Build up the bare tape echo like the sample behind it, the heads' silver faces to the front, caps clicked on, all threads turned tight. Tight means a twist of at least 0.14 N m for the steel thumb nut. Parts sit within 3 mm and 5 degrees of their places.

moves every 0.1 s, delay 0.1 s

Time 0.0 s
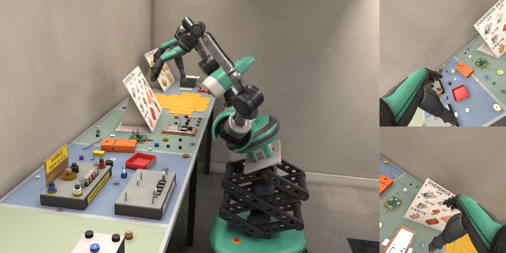C519 R479577716500600500402500520096t515488623i521606624m504606625r487607622l472604602e535584767 L488573605501600500598499479096t515512623i521394624m504394625r487393622l472396602e564587597

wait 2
R500500499498500500500
R499501496496500500500
R499501493493500500500
R499502490489501499500e500501505
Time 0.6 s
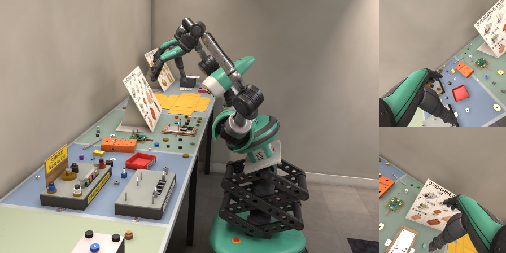C519 R479577715500600497402501520096t515488623i521606624m504606625r487607622l472604602e534585767 L488573604501600500598499479096t515512623i521394624m504394625r487393622l472396602e564587597

R499501487486501499500e501501507 L501499500
R499501484483502498500e500502508
R500500481480502497500e498504510
R502500479476503494500e497505512
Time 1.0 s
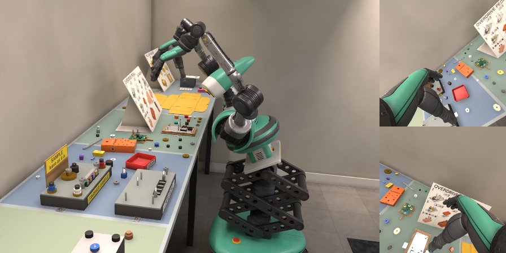C519 R478578708501597477403507521096t515488623i521606624m504606625r487607622l472604602e534585769 L488573605501600500598499479096t515512623i521394624m504394625r487393622l472396602e564587597

R504498477473504492500e497506513
R505495476470505490500e498507514
R508491476467506487500e498507516
R510487476465507482500e498508516
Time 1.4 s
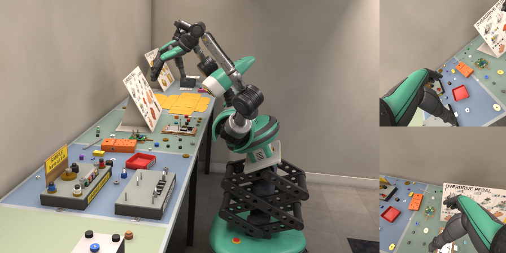C519 R480576697509581442405525521096t515488623i521606624m504606625r487607622l472604602e533587774 L488573604501600500598499479096t515512623i521394624m504394625r487393622l472396602e564587597

R512482478463507478500e498509517
R513478480461508473500e498510518
R513474485460509468500e498511520
R513469490460509462500e499511520
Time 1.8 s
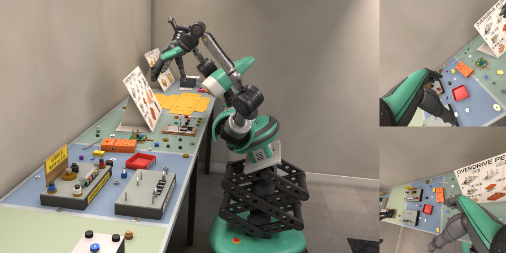C519 R485567687519537409421561508096t515488623i521606624m504606625r487607622l472604602e533591781 L488573604501600500598499479096t515512623i521394624m504394625r487393622l472396602e564587597

R512464496460508457500e500512520
R508462503460507451500e500514521
R503462510461506446500e500515521
R499462518462504442500e502515522
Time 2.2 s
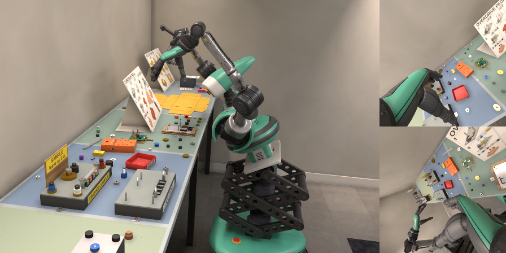C519 R488551686510472404469590471096t515488623i521606624m504606625r487607622l472604602e533595789 L488573604501600500598499479096t515512623i521394624m504394625r487393622l472396602e564587597

R494464524462501438500e503516522
R489466529462497434500e504515521
R484470533462494431500e504515520
R482473536461490429500e506515520
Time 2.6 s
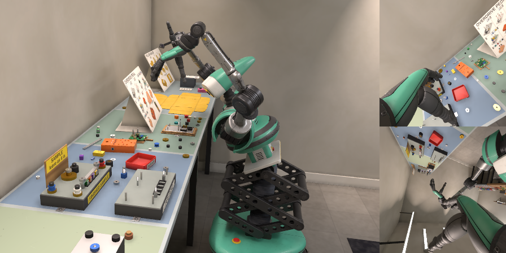C519 R484535696465437431539558428096t515488623i521606624m504606625r487607622l472604602e534601797 L488573605501600500598499479096t515512623i521394624m504394625r487393622l472396602e564587597

R480478537459488428500e507512518
R478484536459487430500e509510517
R477491535460489435500
R478500534463493441500
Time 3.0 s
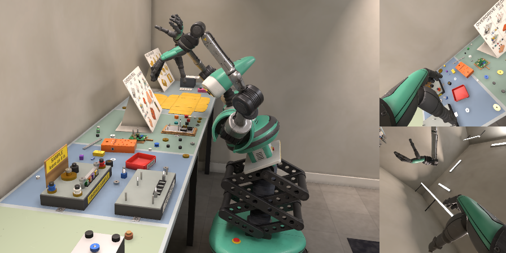C519 R474528712421462452561460432096t515488623i521606624m504606625r487607622l472604602e538605804 L488573605501600500598499479096t515512623i521394624m504394625r487393622l472396602e564587597

R478510536468499447500e512505514
R478520539473504453500e514505515
R479531544479509457500e515507516
R481541550484513461500e517510518
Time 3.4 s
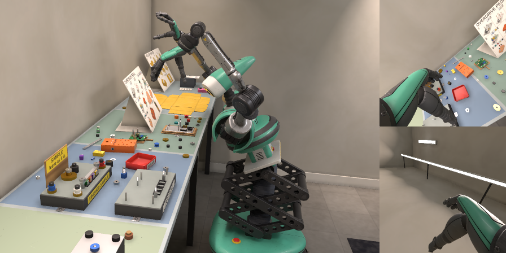C519 R465535727409505460512408463096t515488623i521606624m504606625r487607622l472604602e542607810 L488573604501600500598499479096t515512623i521394624m504394625r487393622l472396602e564587597

R485551555489516462500e521511520
R490559559492517463500e522513520
R498563560495517464500e523513519
R506567558498516465500e523515518
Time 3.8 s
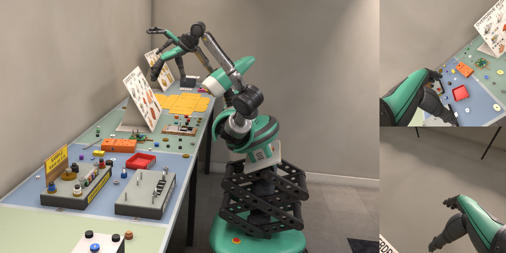C519 R460558749415546474458411483096t515488623i521606624m504606625r487607622l472604602e550611817 L488573604501600500598499479096t515512623i521394624m504394625r487393622l472396602e564587597

R514567555500514467500e525515517
R521566551501512468500e524516515
R527563547502511469500
R532558542503509471500
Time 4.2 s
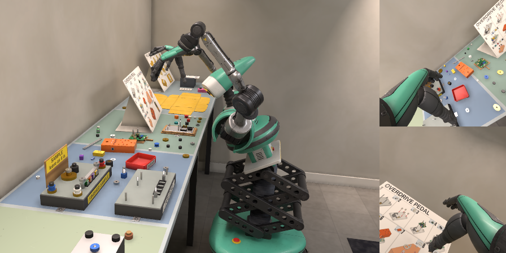C519 R467586771439579487421439496096t515488623i521606624m504606625r487607622l472604602e560618824 L488573604501600500598499479096t515512623i521394624m504394625r487393622l472396602e564587597

R536552537504507473500
R538546532504505475500
R538540528504504477500
R536534524504503480500
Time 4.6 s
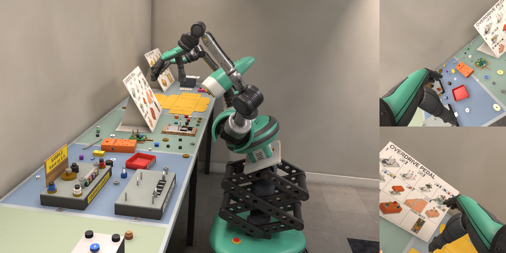C519 R483607786470595495405470502096t515488623i521606624m504606625r487607622l472604602e570624828 L488572605501600500598499479096t515512623i521394624m504394625r487393622l472396602e564587597

R533528520503502483500
R528523515503501485500
R524517512502500488500
R518513509502500491500
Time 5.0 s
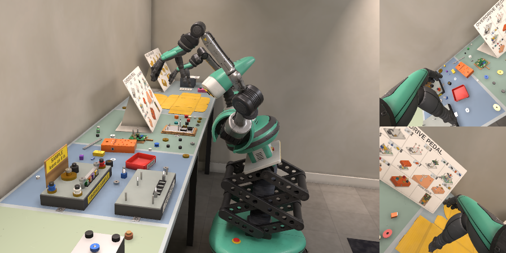C519 R496619793492600499400492504096t515488623i521606624m504606625r487607622l472604602e578627830 L488573605501600500598499479096t515512623i521394624m504394625r487393622l472396602e564587597

R513508506501500494500
R507504503501500496500
hold
hold
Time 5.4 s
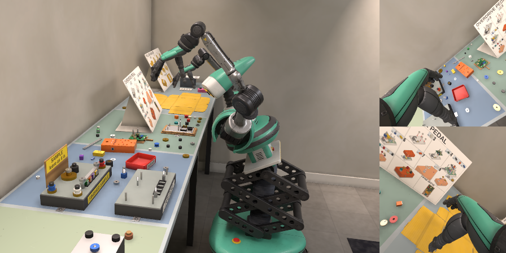C519 R501622796500600500400500504096t515488623i521606624m504606625r487607622l472604602e580628830 L488573605501600500598499479096t515512623i521394624m504394625r487393622l472396602e564587597

hold
R500500500
L501500500
L503505500500503499500
L507515500500510498500e506510490
L512528501501518497500e509519483
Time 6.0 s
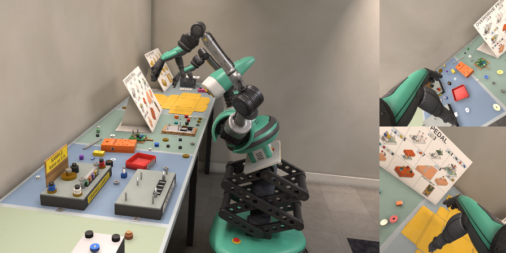C519 R501622796500600500400500504096t515488623i521606624m504606625r487607622l472604602e580628830 L488573605501600500598499478096t515512623i521394624m504394625r487393622l472396602e564588597

L517538505501527497500e510527478
L520547512501535497500e507535475
L521550521501541498500e504540475
L522550529502545500500e499542477
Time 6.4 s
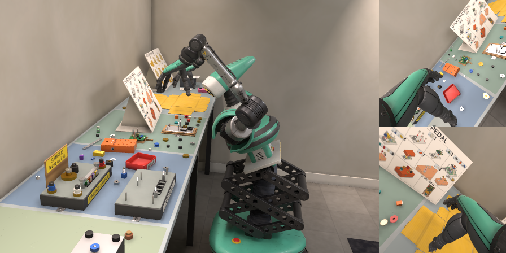C519 R501622796500600500400500504096t515488623i521606624m504606625r487607622l472604602e580628830 L494587607505600499584495446096t515512623i521394624m504394625r487393622l472396602e568598589

L523545534502546501500e494540480
L522539535502543503500e490535484
L520530532502537503500e489528489
L516521524501528503500e490520493
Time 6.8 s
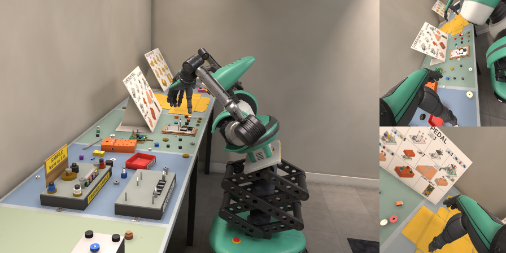C519 R501622796500600500400500504096t515488623i521606624m504606625r487607622l472604602e580628830 L503606619503600499538498407096t515512623i521394624m504394625r487393622l472396602e566614580

L509512514501517501500
L504504506
hold
hold
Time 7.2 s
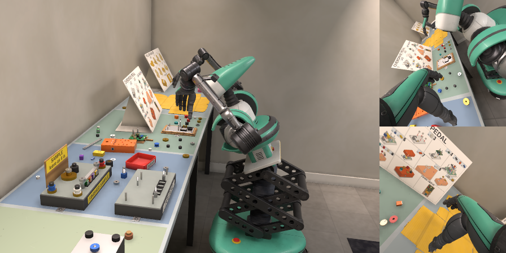C519 R501622796500600500400500504096t515488623i521606624m504606625r487607622l472604602e580628830 L508612626500600500511500401096t515512623i521394624m504394625r487393622l472396602e563620578

hold
R501498500 L501498500
R502492499e497498500 L502492499500500501500e490504496
R503482499500500501500e496491499 L504484499e483503493
R503473499e497483498 L504475499e481494493
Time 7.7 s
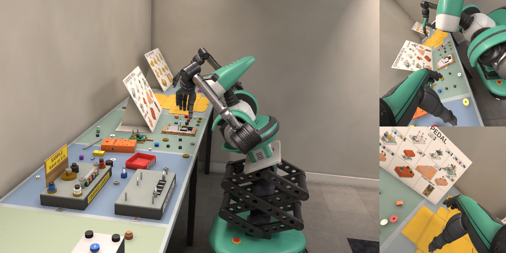C519 R502621796500600500400500504096t515488623i521606624m504606625r487607622l472604602e580628830 L508611626500600500511500401096t515512623i521394624m504394625r487393622l472396602e562620578

R503468500500500501500e496478497 L503470499500500501500e482486496
R502472500e496479496 L501472500e485484498
R500478500e498481497 L499477500e492483499
R498483500e500483497 L498482500e499482499
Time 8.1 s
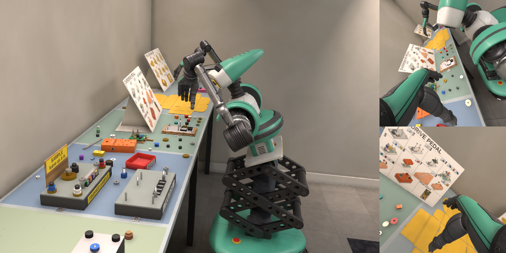C519 R503609795498600500400498504096t515488623i521606624m504606625r487607622l472604602e578620829 L509600626498600500511501401096t515512623i521394624m504394625r487393622l472396602e554616576

R499484500e499484497 L499483500e501481499
R499484500e498485497 L499483500e500482499
R499485500e498486496 L499484500500500499500e500482499
R498487501500500499500e499487496 L498486501e507478498
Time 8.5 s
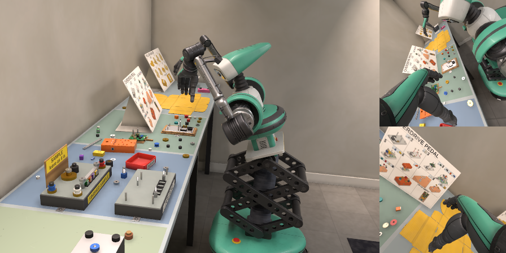C519 R502602795499600500400499504096t515488623i521606624m504606625r487607622l472604602e577614828 L509593626498600500511500401096t515512623i521394624m504394625r487393622l472396602e554609576

R498493501e501489496 L497491501e519472497
R498499500e499497497 L497497501e516481498
R499503500 L499501500500500499500e507494499
hold
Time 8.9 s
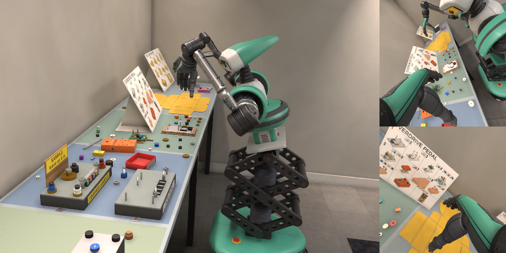C519 R502599795500600500400500504096t515488623i521606624m504606625r487607622l472604602e578610826 L508589626499600500511500401096t515512623i521394624m504394625r487393622l472396602e559600575

L499499500500500500500
hold
hold
Li499500500m500505500r500501500
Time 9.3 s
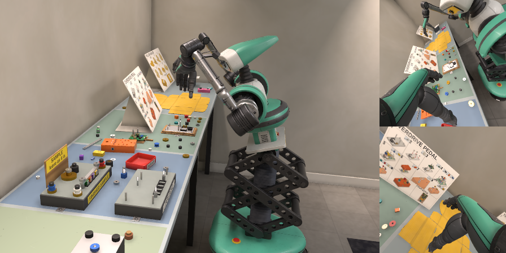C519 R501599796500600500400500504096t515488623i521606624m504606625r487607622l472604602e577611826 L507589626500600500511500401096t515512623i521394624m504394625r487393622l472396602e558600575

Li497500500m500529496r500518501l500505503
Li495500500m501554477r500547490l503533506
Li495500500m502554460r502563461l507560489
Lm502533455r503546449l507559461
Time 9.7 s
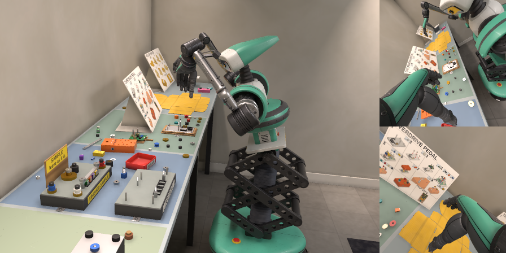C519 R501599796500600500400500504096t515488623i521606624m504606625r487607622l472604602e577611826 L508589626500600500511500401089t515512623i518394624m504423621r487413622l472404607e558600575

Lm501512470r502521459l503532455
Lm500501488
Lm500501496r500501496l500498489
Lr500500495l501500495
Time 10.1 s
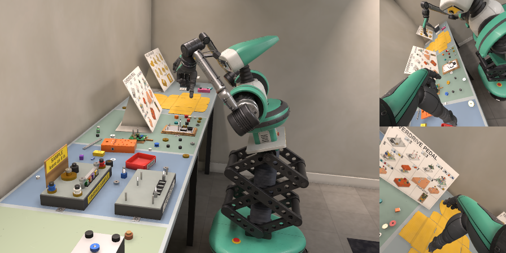C519 R501599796500600500400500504096t515488623i521606624m504606625r487607622l472604602e577611826 L508589626500600500511500401072t515512623i515395624m506456576r490460571l478461565e558600575

hold
Lr500500498l500500498
L500500500t500498501i500508502r500499499l500500499
L500507500t500493502i500513502
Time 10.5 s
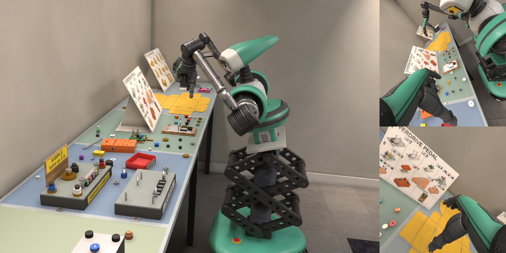C519 R501599796500600500400500504096t515488623i521606624m504606625r487607622l472604602e577611826 L508589626500600500511500401072t515512623i515395624m506457575r490460567l479461560e558600575

L500516500t500488501i500516497
L500526500t500487501i500512494
L500532500t500490500i500511487
L499541499i501511485
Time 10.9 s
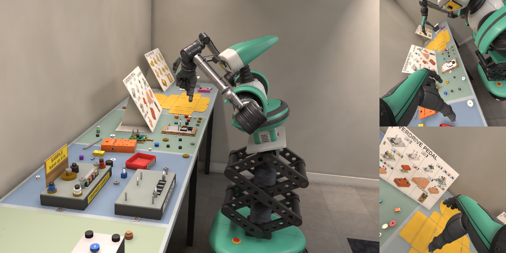C519 R501599796500600500400500504096t515488623i521606624m504606625r487607622l472604602e577611826 L508595626500600500511500401053t515502625i515412622m506457575r490460567l479461560e566597575

L499548499t500499498i501510489
L499557499500499500500t500495493i500503494
L499561500t500490486i500502499
L499563500t500489483
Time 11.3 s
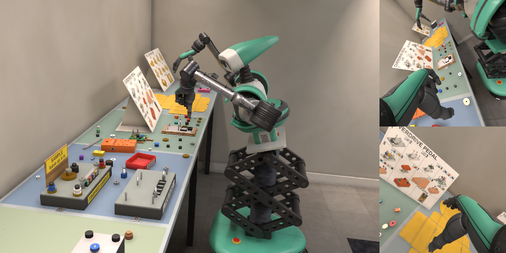C519 R501599796500600500400500504096t515488623i521606624m504606625r487607622l472604602e577611826 L507614626501600500511500401040t515495624i516424608m506457575r490460567l479461560e579596575

L499563500t501490487
L499558499t500497502i501506499m500500499r500500499l500500499
L500551499t500503503i500501500l501500500
L500539500t500499498i500499500
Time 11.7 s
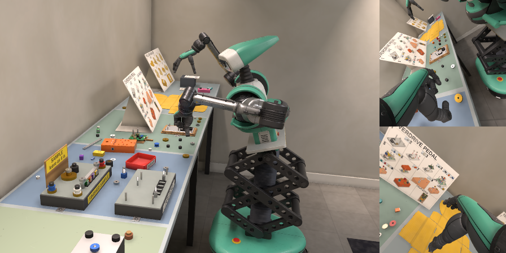C519 R501599796500600500400500504096t515488623i521606624m504606625r487607622l472604602e577611826 L507639626501600500512500401027t516483608i516426608m506457574r490460566l479461560e585595576

L500528500t500495495i500503499m500500499r500500499l500500499
L500517500t500501498i500498500m500500501r500500501l499500500
L500509500t500499498r500500501l499500500
Ll500500501
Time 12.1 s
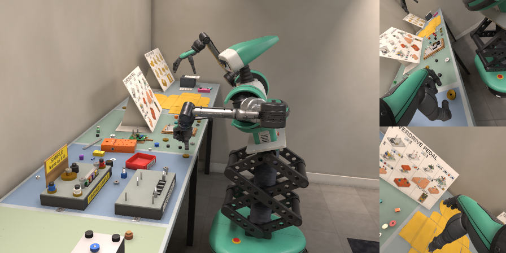C519 R501599796500600500400500504096t515488623i521606624m504606625r487607622l472604602e577611826 L507652626501600501512500401024t516481608i517428607m506457574r490460566l479461559e585595576

Li500499500
Ll501500500
Lr500500499
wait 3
L500507501
